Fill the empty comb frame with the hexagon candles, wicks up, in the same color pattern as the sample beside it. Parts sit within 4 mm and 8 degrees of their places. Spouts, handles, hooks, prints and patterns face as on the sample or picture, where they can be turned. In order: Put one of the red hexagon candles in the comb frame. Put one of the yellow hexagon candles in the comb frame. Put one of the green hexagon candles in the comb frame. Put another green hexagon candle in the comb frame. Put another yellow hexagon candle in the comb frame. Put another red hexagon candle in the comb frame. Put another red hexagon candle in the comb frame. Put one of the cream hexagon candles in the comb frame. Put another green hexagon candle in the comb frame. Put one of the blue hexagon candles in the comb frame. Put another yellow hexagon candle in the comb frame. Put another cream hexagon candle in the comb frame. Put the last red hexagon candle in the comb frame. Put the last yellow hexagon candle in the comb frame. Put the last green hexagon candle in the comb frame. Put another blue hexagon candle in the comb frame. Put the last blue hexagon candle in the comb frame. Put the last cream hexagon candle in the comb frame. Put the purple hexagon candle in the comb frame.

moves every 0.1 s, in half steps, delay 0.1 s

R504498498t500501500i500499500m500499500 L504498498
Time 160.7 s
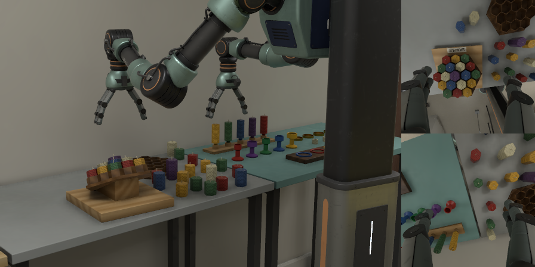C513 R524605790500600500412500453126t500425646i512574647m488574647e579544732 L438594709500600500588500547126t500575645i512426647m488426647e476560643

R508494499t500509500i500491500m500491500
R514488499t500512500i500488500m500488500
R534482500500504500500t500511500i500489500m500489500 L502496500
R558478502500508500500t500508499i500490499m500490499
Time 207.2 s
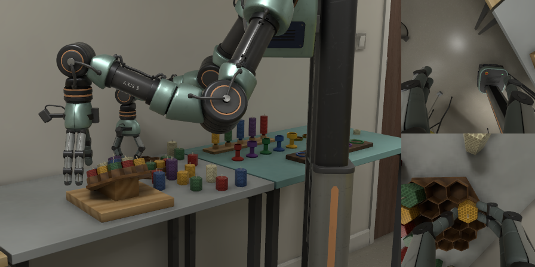C513 R436644772500600500404500528030t500476645i512523647m488522646e510565753 L435594566500600500503500600126t500575645i512426647m488426647e511560565

R502496500t500499500i500501500m500501500
R504492500t500498500i500502500m500502500
R508476495500498500500t500497500i500503500m500503500
R515458485500494500500t500496500i500504500m500504500
R528448468500488500500t500495500i500505500m500505500
R543448453500482500500m500504500
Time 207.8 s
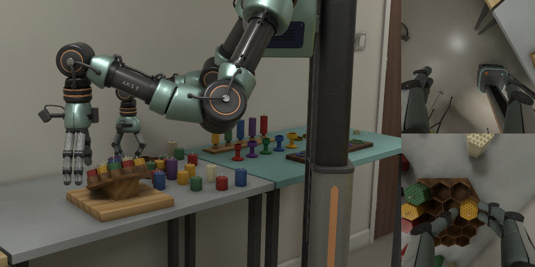C513 R437640771500600500404500526036t500473645i512526647m488526646e514566753 L435594566500600500503500600126t500575645i512426647m488426647e511560565

R556458436500474500500
R563474425500470500500
R566492417500468500500m500501500
R565506419500468500500
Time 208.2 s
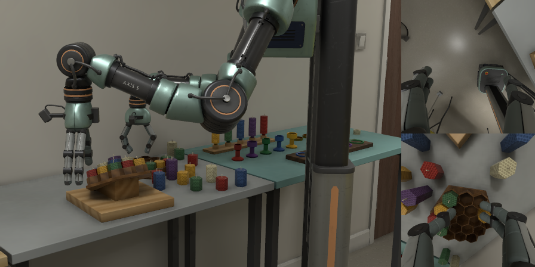C513 R448632758500600500400500509043t500469645i512530647m488529646e527572751 L435594566500600500503500600126t500575645i512426647m488426647e511560565

R561520426498470498500
R554528436498474498500
R539528453500482500500
R524520472500490500500
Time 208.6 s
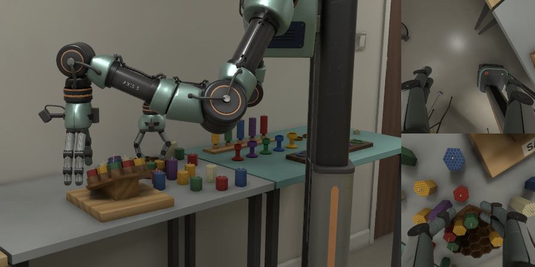C513 R460635742500600500401500488044t500469645i512530647m488530646e540577741 L435594566500600500503500600126t500575645i512426647m488426647e511560565

R513512487500494500500
R506504496
hold
hold
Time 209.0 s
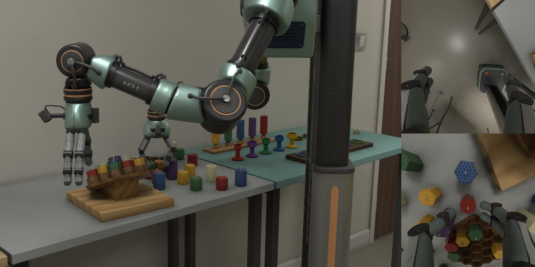C513 R463638738500600500402500482044t500469645i512530647m488530646e543578737 L435594566500600500503500600126t500575645i512426647m488426647e511560565

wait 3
R502498504
hold
hold
R502500500
hold
hold
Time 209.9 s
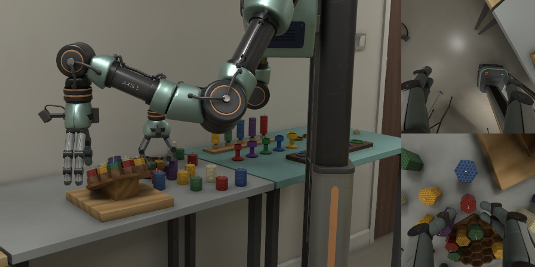C513 R463638739500600500402500482044t500469645i512530647m488530646e543578737 L435594566500600500503500600126t500575645i512426647m488426647e511560565

R502506500
R502516502500498498500t500501500i500499500
R502526502t500504499i500497499m500497499
R500532502500498500500t500503500i500497500m500497500
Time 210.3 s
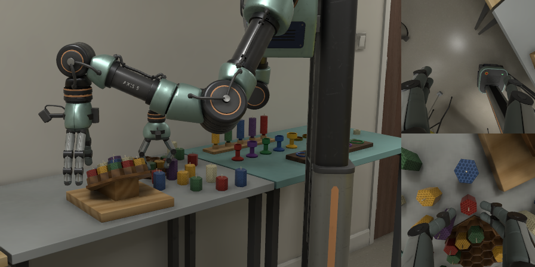C513 R464640739500600500402500482044t500469645i512530647m488530646e543578737 L435594566500600500503500600126t500575645i512426647m488426647e511560565

R500528500t500505500i500495500m500496500
R502520500m500496501
Rt500504500i500495500m500496500
Rt500504500m500495500
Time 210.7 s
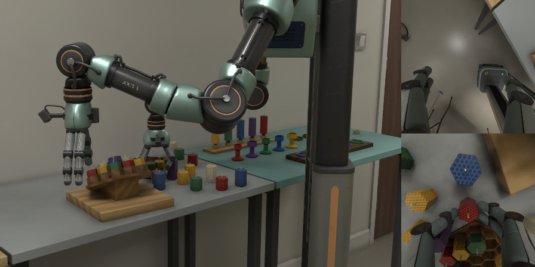C513 R463646739500600500402500481034t500474645i512525646m488526647e542578736 L435594566500600500503500600126t500575645i512426647m488426647e511560565

R500494502t500508498i500494499m500494499
R498486504500498500500t500517494i500487496m500488496
R493466513500492500500t500521491i500484494m500485494
R486448523500484500500t500518493i500486495m500487495
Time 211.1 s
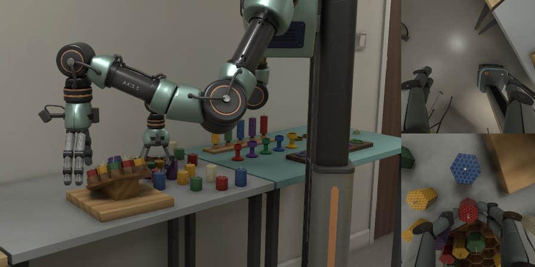C513 R463644739500600500402501480029t500477645i512523646m488523646e542578736 L435594566500600500503500600126t500575645i512426647m488426647e511560565

R474434536500474500500t500517494i500486496m500487496
R467432546498468500500t500516495
R462442553498462500500
R462462555500460500500i500487496m500488497
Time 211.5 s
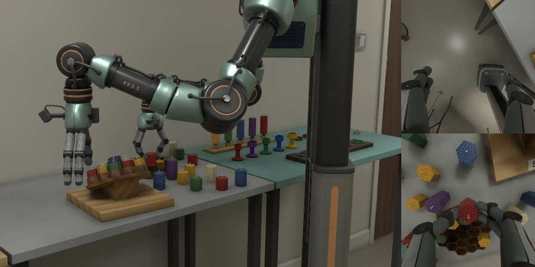C513 R457631747500600500408500461028t500477645i512522646m488523646e538576744 L435594566500600500503500600126t500575645i512426647m488426647e511560565

R464488553500462500500t500515495
R467508546500466500500t500514495i500488496m500489497
R474518536500474500500
R486520523500482500500t500513496i500489497m500490497
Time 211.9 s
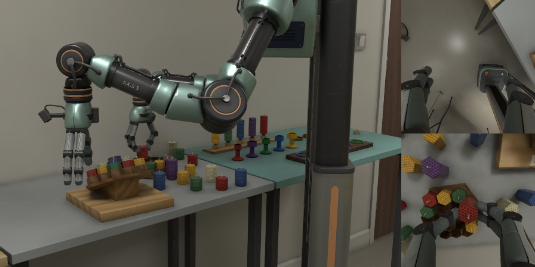C513 R450629756500600500420500440028t500477645i512522646m488523646e529572751 L435594566500600500503500600126t500575645i512426647m488426647e511560565

R495514510
R500504504
R500498500502500502500t500512496i500490497m500491498
hold
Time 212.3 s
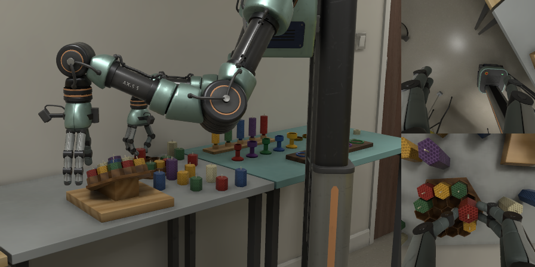C513 R447633760501600500425500434029t500477645i512522646m488523646e526571752 L435594566500600500503500600126t500575645i512426647m488426647e511560565

hold
hold
R502500502
R502504502498502500500
R502512500t500511497i500491498
